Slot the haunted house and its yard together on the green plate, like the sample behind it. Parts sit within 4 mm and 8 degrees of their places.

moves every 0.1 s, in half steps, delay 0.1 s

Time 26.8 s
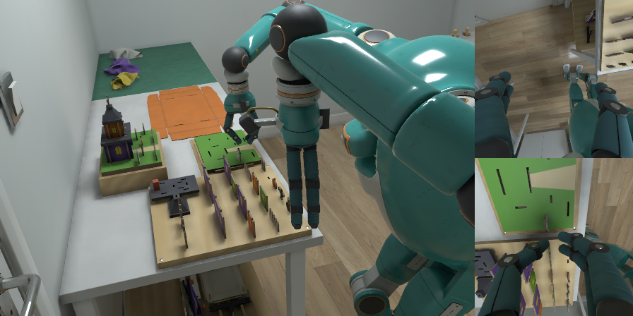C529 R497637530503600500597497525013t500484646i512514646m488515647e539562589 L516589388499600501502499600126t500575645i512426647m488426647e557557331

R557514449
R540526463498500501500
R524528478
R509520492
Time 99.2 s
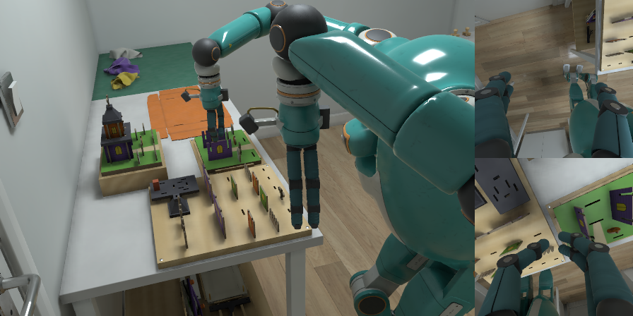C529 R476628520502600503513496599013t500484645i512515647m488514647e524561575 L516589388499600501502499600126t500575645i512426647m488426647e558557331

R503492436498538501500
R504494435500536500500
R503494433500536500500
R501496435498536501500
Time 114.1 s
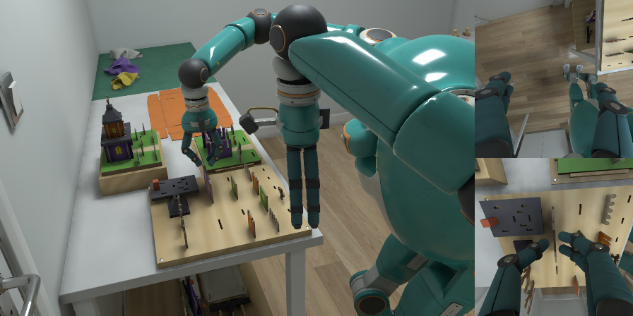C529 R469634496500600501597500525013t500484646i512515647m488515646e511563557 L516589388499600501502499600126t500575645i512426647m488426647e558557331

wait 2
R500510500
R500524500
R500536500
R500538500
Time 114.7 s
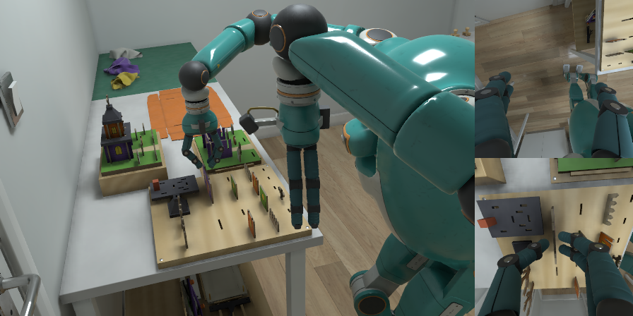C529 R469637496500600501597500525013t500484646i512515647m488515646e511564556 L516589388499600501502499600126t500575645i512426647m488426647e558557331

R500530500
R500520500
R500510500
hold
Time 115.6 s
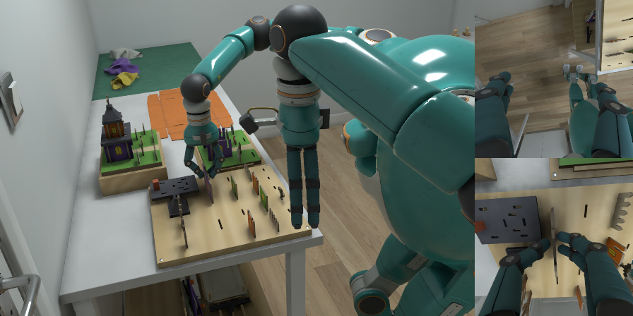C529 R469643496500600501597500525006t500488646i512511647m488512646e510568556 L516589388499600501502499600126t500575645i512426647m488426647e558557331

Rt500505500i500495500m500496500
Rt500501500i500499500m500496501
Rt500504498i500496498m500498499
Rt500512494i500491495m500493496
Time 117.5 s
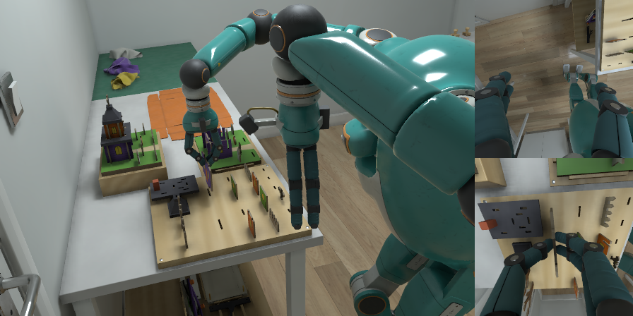C529 R469634498500600501597500525000t500493645i512508646m488509646e512563559 L516589388499600501502499600126t500575645i512426647m488426647e558557331

R514456584500500497500e544472557
R516462593
R515470596500500497500
R516476597502500496500
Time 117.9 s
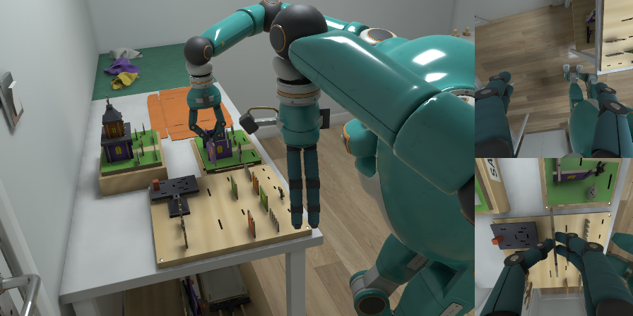C529 R472624515501600501597499525000t500493645i512508646m488509646e521558571 L516589388499600501502499600126t500575645i512426647m488426647e558557331

R516480597
R516486597500500497500
R514494591500500497500
R512500582
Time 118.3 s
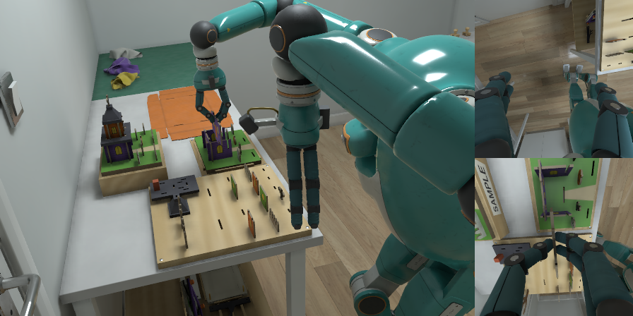C529 R476620536503600501597497525000t500493645i512508646m488509646e533557582 L516589388499600501502499600126t500575645i512426647m488426647e558557331

R512508570502500499500
R509514557503500497500e527498517
R505520542
R504522527
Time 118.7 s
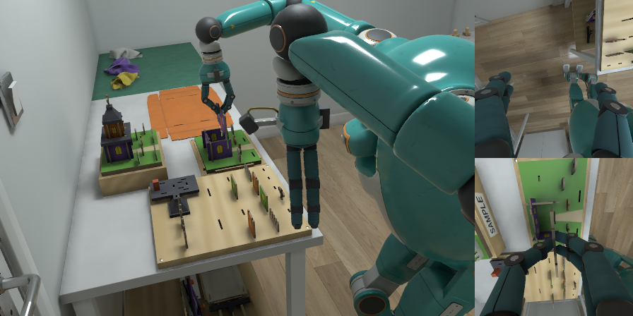C529 R478622552505600502597495525000t500493645i512508646m488509646e541557588 L516589388499600501502499600126t500575645i512426647m488426647e558557331

R501520514
R499512506
R500506500
hold
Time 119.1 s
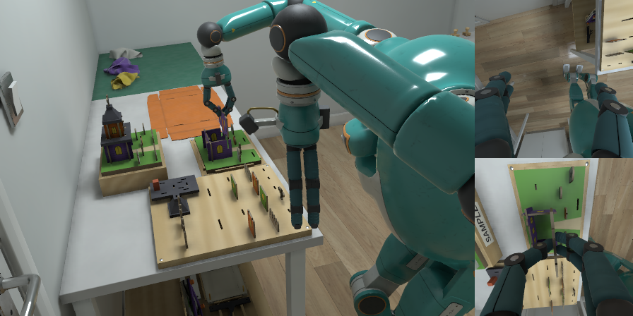C529 R479625555505600502597495525000t500493645i512508646m488509646e542559589 L516589388499600501502499600126t500575645i512426647m488426647e558557331

R500500500
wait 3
R500500500
hold
hold
R500502500500502500500
R500504500
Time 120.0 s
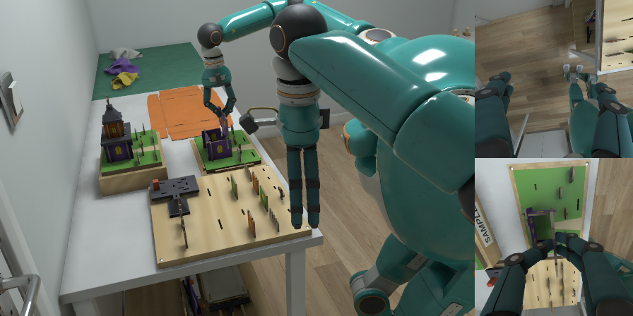C529 R479625555505600502597495524000t500493645i512508646m488509646e542559589 L516589388499600501502499600126t500575645i512426647m488426647e558557331

R500506500
R500508500500502500500
R498506501
R500506500
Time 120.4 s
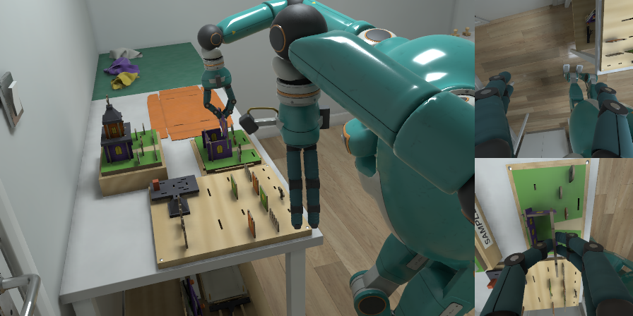C529 R479627555505600502597495523000t500493645i512508646m488509646e542559589 L516589388499600501502499600126t500575645i512426647m488426647e558557331

R500514500
R500524500
R499530498
R499530498
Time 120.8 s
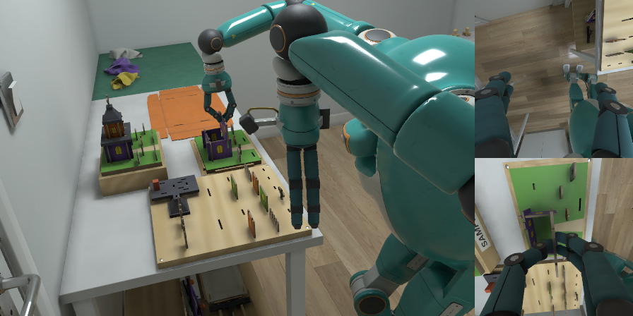C529 R478631555505600502597495523000t500493645i512508646m488509646e541560589 L516589388499600501502499600126t500575645i512426647m488426647e558557331

R500524500
R500516500
R500512500
R500510500
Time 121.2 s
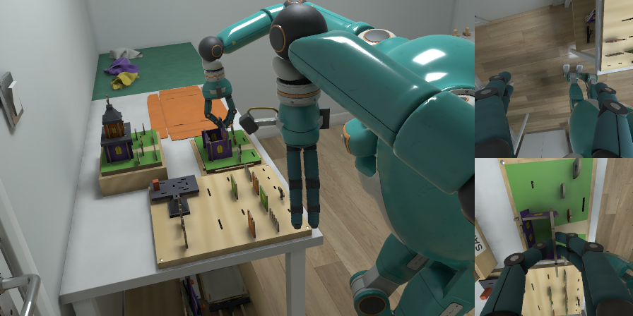C529 R478635555505600502597495523000t500493645i512508646m488509646e541562589 L516589388499600501502499600126t500575645i512426647m488426647e558557331

R500508500
R500506500t500518491m500486493
R500504500
hold
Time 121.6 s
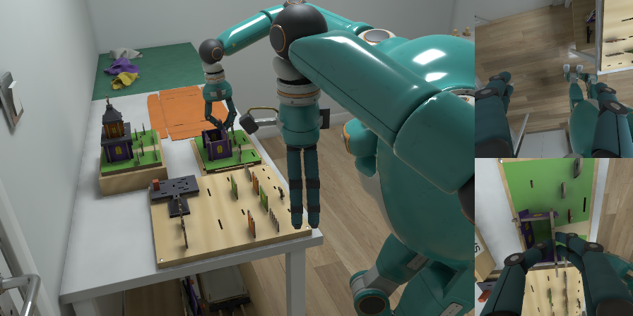C529 R479637555505600502597495523000t500493645i512508646m488509646e540562589 L516589388499600501502499600126t500575645i512426647m488426647e558557331

hold
R500500500
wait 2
R500508500
R500518500
R502526499
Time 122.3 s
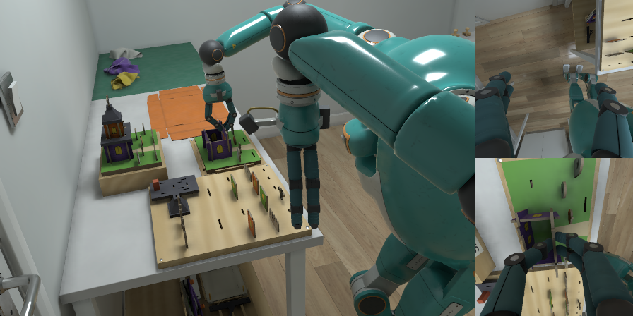C529 R479638555505600502597495523000t500493645i512508646m488508646e540563589 L516589388499600501502499600126t500575645i512426647m488426647e558557331

R500526500
R500522500
R500514500
R500508500
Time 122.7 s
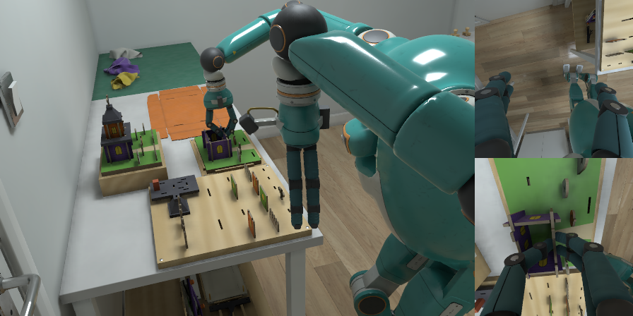C529 R479643555505600502597495523000t500493645i512508646m488508646e539565589 L516589388499600501502499600126t500575645i512426647m488426647e558557331

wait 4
Rt500509496i500492497m500493497
Rt500499500i500499500m500499500
Rt500498500i500501500m500501500
Rt500497500i500503500m500503500
Rt500497500i500504500m500504500
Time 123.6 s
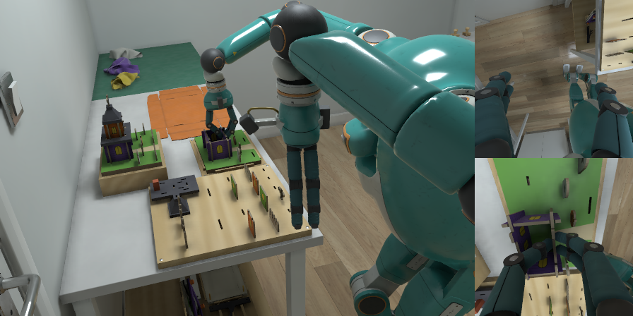C529 R479643555505600502597495523001t500491646i512509647m488509646e539565589 L516589388499600501502499600126t500575645i512426647m488426647e558557331

Rt500494500i500505500m500506500
Rm500504500
Rm500501501
hold
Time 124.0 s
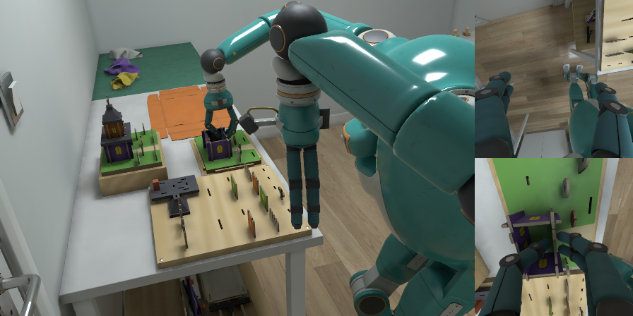C529 R479644555505600502597495523011t500486646i512513647m488515646e539565589 L516589388499600501502499600126t500575645i512426647m488426647e558557331

hold
hold
Rm500501500
Rm500501500
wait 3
R500488500
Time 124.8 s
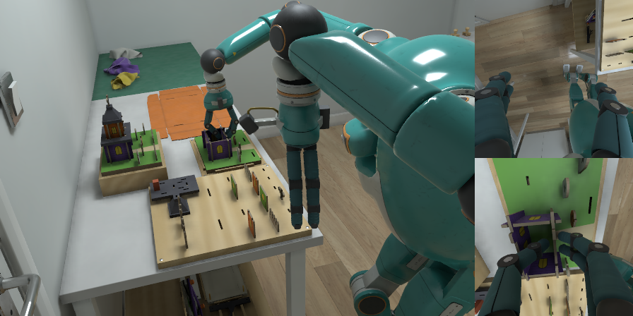C529 R479644555505600502597495523013t500484646i512514647m488515647e539565589 L516589388499600501502499600126t500575645i512426647m488426647e558557331

R500474500
R500458497
R500450490
R495450468e488478489
